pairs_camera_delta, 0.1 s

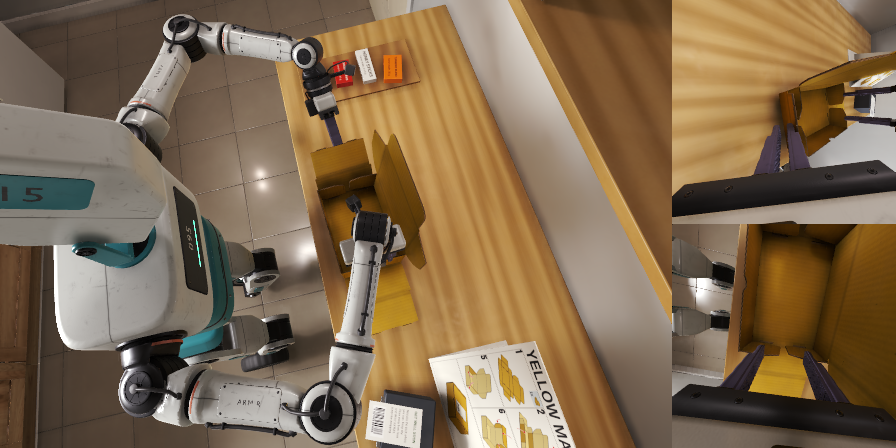R 89 89 923, 9 31 95, 96 -29 0, 72. L 13 -187 1015, 30 81 50, 15 48 -87, 12. Base. Camera 1852, -8 -32 -94

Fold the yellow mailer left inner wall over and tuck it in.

R: position x=+3 y=+8 z=+17 rotation rx=-0.3 ry=-1.0 rz=+0.6 grip=+2 | L: position x=+7 y=+19 z=+11 rotation rx=-3.8 ry=+0.8 rz=+0.0 grip=+40 | base forward=+0 left=+0 turn_left=+0.0
